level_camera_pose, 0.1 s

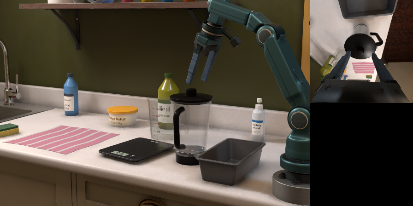R 128 212 1460, -26 94 23, -65 0 -76, 67. Camera 1391, 0 19 98, 100 1 0
R532553615474594523435500424067

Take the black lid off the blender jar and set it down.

R531553617472593524434500425067
